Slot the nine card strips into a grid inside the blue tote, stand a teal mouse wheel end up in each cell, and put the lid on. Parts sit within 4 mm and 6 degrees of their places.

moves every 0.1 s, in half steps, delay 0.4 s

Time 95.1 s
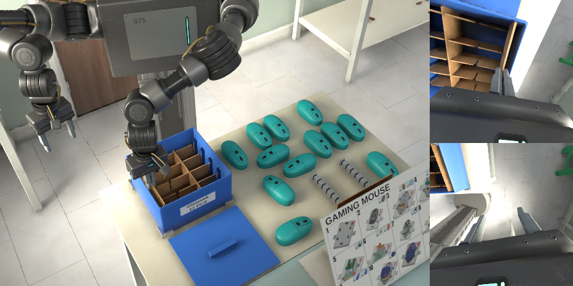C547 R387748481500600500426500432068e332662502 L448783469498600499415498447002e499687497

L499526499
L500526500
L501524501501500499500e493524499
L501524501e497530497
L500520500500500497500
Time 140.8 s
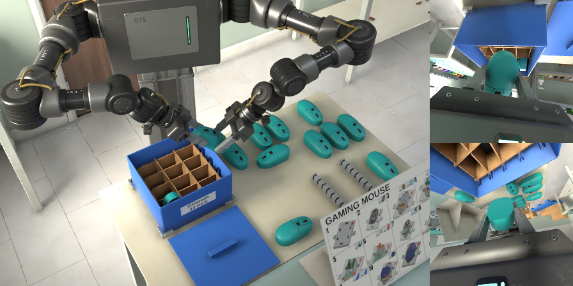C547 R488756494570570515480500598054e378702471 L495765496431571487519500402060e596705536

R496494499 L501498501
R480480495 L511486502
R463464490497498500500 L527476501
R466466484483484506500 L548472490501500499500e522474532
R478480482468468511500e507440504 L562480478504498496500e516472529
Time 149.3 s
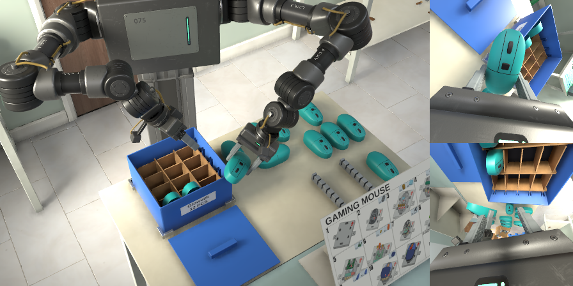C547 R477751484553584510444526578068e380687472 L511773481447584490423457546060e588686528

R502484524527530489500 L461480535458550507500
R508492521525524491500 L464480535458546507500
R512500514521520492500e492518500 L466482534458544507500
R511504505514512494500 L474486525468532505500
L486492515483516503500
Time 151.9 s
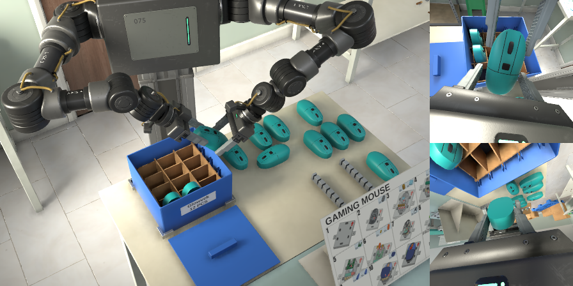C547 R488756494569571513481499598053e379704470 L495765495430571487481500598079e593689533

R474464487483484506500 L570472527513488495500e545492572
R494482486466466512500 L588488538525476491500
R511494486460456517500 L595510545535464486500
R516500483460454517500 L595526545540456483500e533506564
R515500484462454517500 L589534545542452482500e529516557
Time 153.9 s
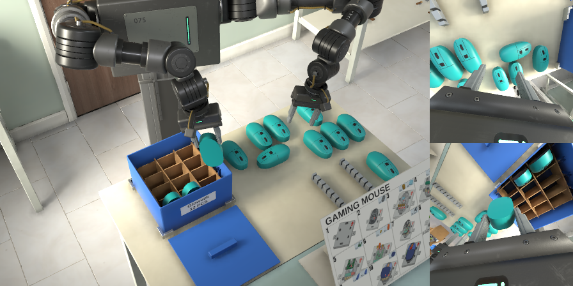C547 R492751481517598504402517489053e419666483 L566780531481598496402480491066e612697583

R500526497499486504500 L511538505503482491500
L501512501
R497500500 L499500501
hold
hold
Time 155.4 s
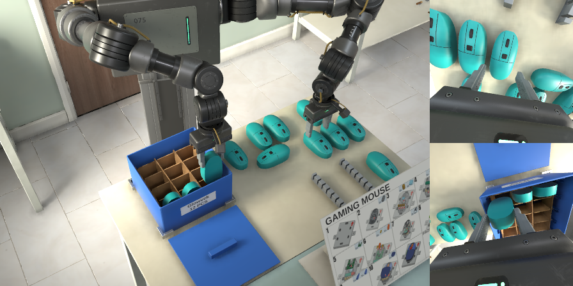C547 R493770480499600501415500448053e437673489 L582801541500600500415500447066e612704585

R500554497 L499524501
R499540501 L499520501
R500528503e501528496 L500516500
R499514501 L500510500
hold
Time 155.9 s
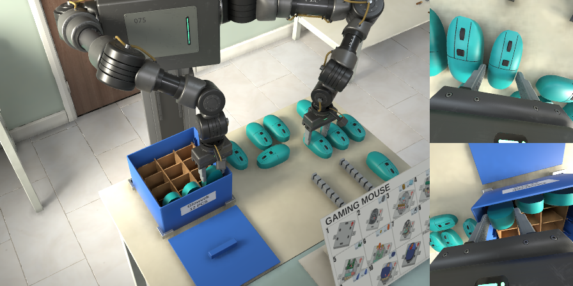C547 R493784480499600501415500448053e439686486 L582810541500600500415500447066e612708582

hold
hold
R500502500500500500510 L500500500500500500460
R500502500500500500504 L500500500500500500460
L500500500500500500460
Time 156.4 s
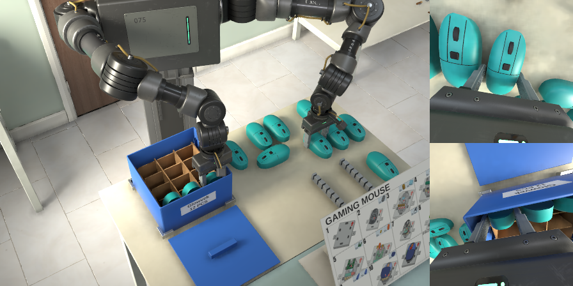C547 R493792480499600501415500448053e440692485 L582814541500600500415500447066e612709581

L499500499500500500490
L499500499500500500490
L499500501500500500490
R499488499 L499484501
R499470499 L500460500
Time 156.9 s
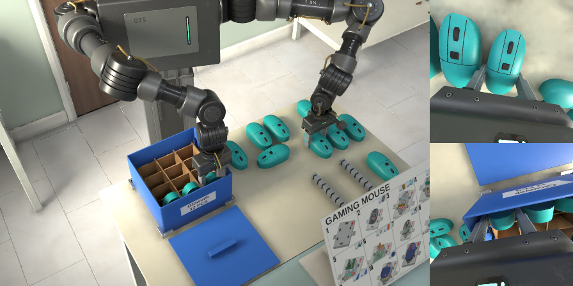C547 R493792480499600501415500448057e440692485 L582814541500600500415500447060e612709581

R500448500501502499500 L497432497499506501500
R500430503503508497500 L491414497497518506500
R500426500503522491500 L476408491498532511500
R501438501504538487500 L457416479495544517500
R501452501506550481500 L435434467494550519500
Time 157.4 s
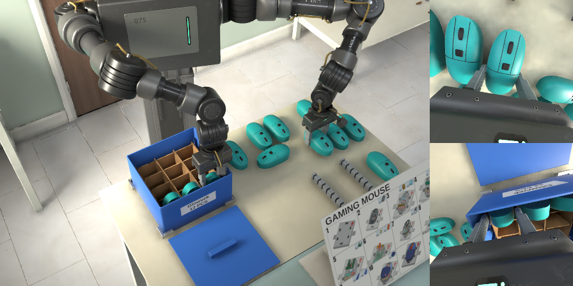C547 R493788479499600501415500448057e439690485 L582809541500600500415500447060e612708583

R501456501509554478500 L419454457492552520500
R496458504512556478510 L412466453489552520500
R492458506515554481500 L411472455486552520500
R488460510516554483500 L409474456484552520500
R486460515518554481500 L408474455481552520500e495488446
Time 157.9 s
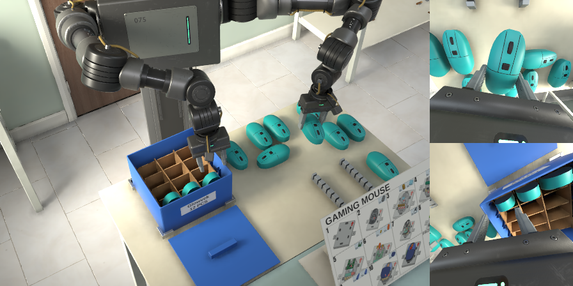C547 R494773480511599503404511474057e430683482 L572789536487599497403487478060e612704587

R482464516521554481500 L409472453478550521500e491486448
R478466515523552481500 L409472453477550519500
R475466515525550482500 L409472453475548518500
R475470518526550484500e428520490 L411474455474548519500
R477468519528550482500e429518494 L411472455472546518500
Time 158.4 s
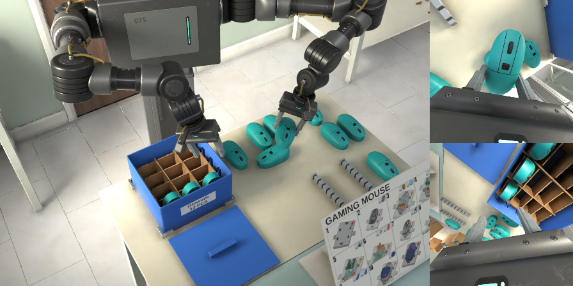C547 R491762482530595506407528524067e412684475 L550783524469595495408471525060e611701573

R477468519531548482500 L411472455469546518500
R475468518532548483500 L409470453468544517500
R474468516535546483500 L409470453468544517500e476502441
R474468519536544485500 L409470453465544517500e473502441
R474468519538544483500 L412470453464542518500e471504446
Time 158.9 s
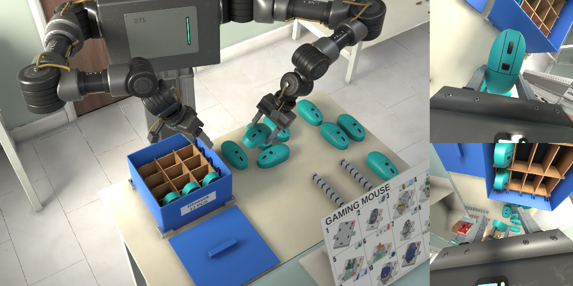C547 R486755486546588509429530564067e393689471 L529776514454588492429469563060e607700559

R484476517536540485500 L417472457464538515500
R496490516532532489500 L422474460465534514500
R506502511522520494500 L442482471473524511500
R506504505510510495500 L474492484486512506500
L496498496
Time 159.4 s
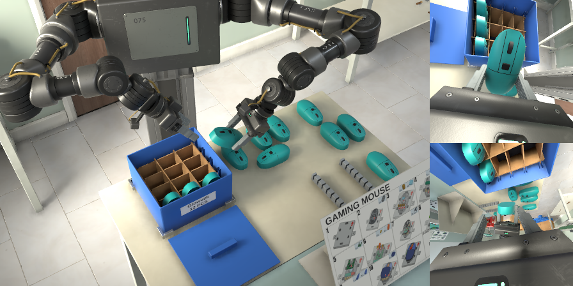C547 R479746491564576512469511594067e376695471 L504768501437576489467487594060e600701543

hold
hold
hold
hold
R514520502
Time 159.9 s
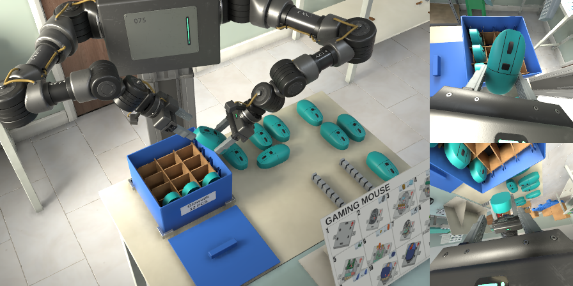C547 R480746493569571513482500598067e371701472 L495765496431571487482500598060e596703536

R529540508501500499500
R540552510
R541546509
R530530506
R513514504499500499460
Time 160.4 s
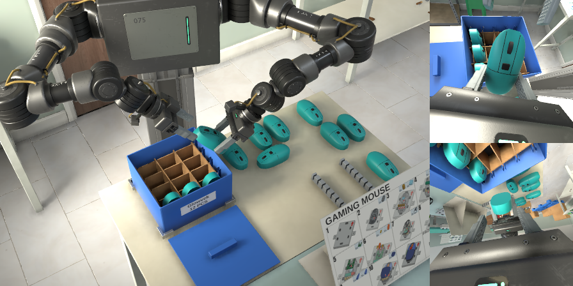C547 R481748493569571513482500598067e372702471 L495765496431571487481500598060e596703536

R501502501499500499460 L499498501
R499500501500500500460
R500500500500500500460
R500500500500500500490 L500500500500500500519
R500500500500500500490
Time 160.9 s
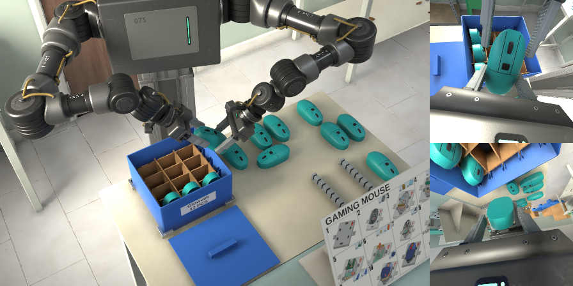C547 R488756495570570513481500598066e380710471 L495765496431571487481500598060e596703536

R500500500500500500490
hold
R497496500 L501498501
R479478496 L510490501
R462462491496498502500 L523480505
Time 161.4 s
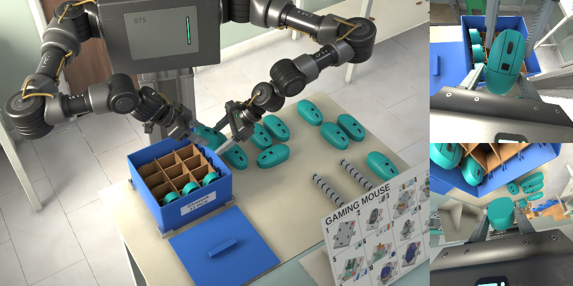C547 R488756495570570513481500598054e380710471 L495765496431571487482500598074e596703536

R457466487483482506500e470446502 L536474512
R464480486469466512500 L549478518
R471492481461458515500 L559492525505496491500
R475498477460454517500 L566510532511494483500
R472500474461452518500 L563524535512492476500
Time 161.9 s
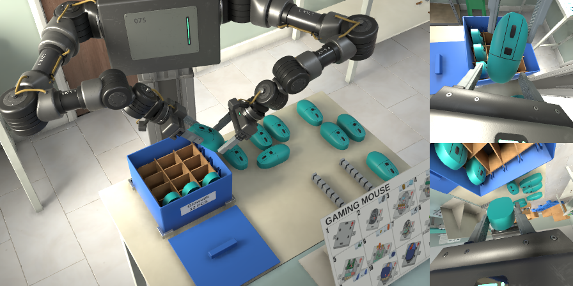C547 R483752493569571513480502598054e376707471 L498763496431571487481500598079e597702538

R469502474464452518500 L558534535512490476500
R470500477465450517500 L555536535512490473500
R471498475467450518500 L558538538512490473486e502484510
R472498477469448518500 L559538536512490473500
R474498475472448521500e523450508 L559536536512488473500
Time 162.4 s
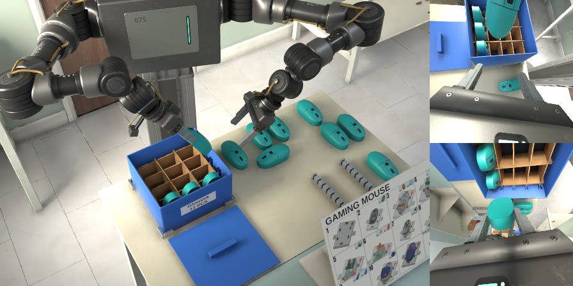C547 R477750488555583511447525581054e377693471 L512763503438578488478497597079e603698548

R472498477475446521500e527450509 L558536535512488473500
R471498475477446519500e529456510 L556536536510488471500
R471500475479444519500e526462511 L558536535509488473500
R471500475481444520500 L558536535508488471500
R471502475482442522500e534452516 L555542535508488471500
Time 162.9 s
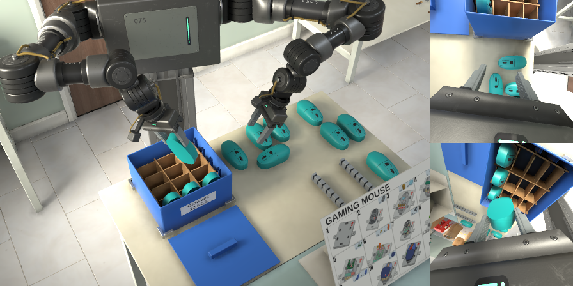C547 R469750482537593508414531540054e382682473 L526772512459591492467493594065e604696552

R472506477485442522500e537450519 L551546531508488471500
R475514480488442522500e542460517 L543552527506488473500
R477522484491444522500 L533554520506490476500
R484532488495456517500 L519548512505492483500
R490538493498472511500 L509538505501496490500
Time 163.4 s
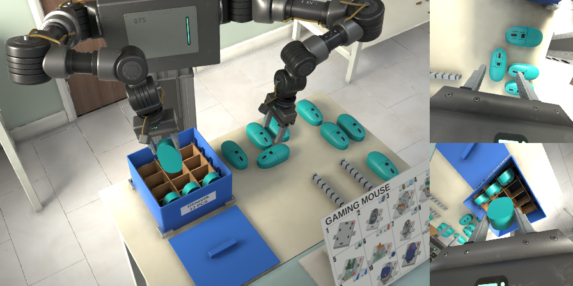C547 R461751475515599503403515483054e390671476 L542783522484599497454496589065e604696551

R494528497499488504500 L501522501
hold
hold
hold
hold
